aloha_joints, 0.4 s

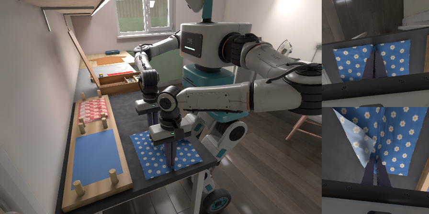R joints 79 -12 -95 73 81 -83 -8, 385 144 13, 0 2 -100, 100 6 0, 9. L joints 82 73 -98 118 -100 77 -41, 375 334 13, 0 0 -100, 100 6 0, 2. Torso joints 316. Base. Camera 523 722 475, -26 -84 -49, -95 31 -3
[1.427, 1.273, -1.714, 2.055, -1.742, 1.340, -0.708, 0.02, 1.387, -0.208, -1.658, 1.274, 1.415, -1.449, -0.136, 0.07, 0.316, 0.000, 0.000, 0.000]

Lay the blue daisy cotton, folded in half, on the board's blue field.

[1.430, 1.280, -1.710, 2.062, -1.739, 1.346, -0.710, 0.00, 1.391, -0.206, -1.654, 1.279, 1.417, -1.454, -0.133, 0.03, 0.316, 0.000, 0.000, 0.000]
